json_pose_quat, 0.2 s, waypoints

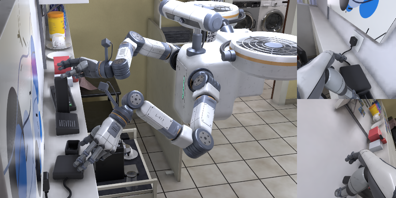R 580 73 182, 97 7 -21, 8 -100 0, 82, tips 15 -2 125, 23 95 125, 6 96 125, -10 40 66, -21 39 60. L 547 445 59, 73 -12 -67, -17 -99 0, 96, tips 15 12 123, 23 -106 124, 6 -106 125, -10 -40 66, -21 -39 60. Camera 581 1404 684, -21 -88 -43, -97 23 2
{"right": {"position": [0.580, 0.073, 0.182], "rotation": [0.023, -0.778, -0.031, -0.627], "gripper": 0.082, "thumb": [0.015, -0.002, 0.125], "index": [0.023, 0.095, 0.125], "middle": [0.006, 0.096, 0.125], "ring": [-0.010, 0.040, 0.066], "little": [-0.021, 0.039, 0.060]}, "left": {"position": [0.547, 0.445, 0.059], "rotation": [0.033, 0.912, -0.077, 0.402], "gripper": 0.096, "thumb": [0.015, 0.012, 0.123], "index": [0.023, -0.106, 0.124], "middle": [0.006, -0.106, 0.125], "ring": [-0.010, -0.040, 0.066], "little": [-0.021, -0.039, 0.060]}}

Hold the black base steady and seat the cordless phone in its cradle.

{"right": {"position": [0.583, 0.074, 0.167], "rotation": [0.022, -0.778, -0.032, -0.627], "gripper": 0.058, "thumb": [0.015, 0.009, 0.125], "index": [0.023, 0.083, 0.125], "middle": [0.006, 0.082, 0.125]}, "left": {"position": [0.548, 0.447, 0.043]}}
